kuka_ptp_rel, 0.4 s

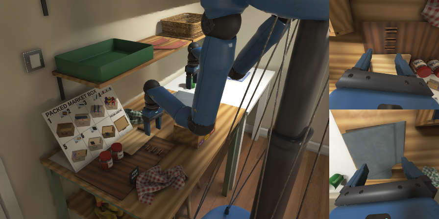R joints 7 26 78 0 -103 -26, 584 -281 177, 0 0 -100, -33 94 0, 94. L joints -7 1 100 0 -101 11, 439 171 115, 0 0 -100, -7 100 0, 65. Torso joints 792. Base. Camera -367 870 815, 63 -61 -48, -69 -72 0

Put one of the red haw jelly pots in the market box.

L: PTP_REL {A1 11.12, A2 2.09, A3 -3.38, A4 0.34, A5 1.45, A6 -23.16}
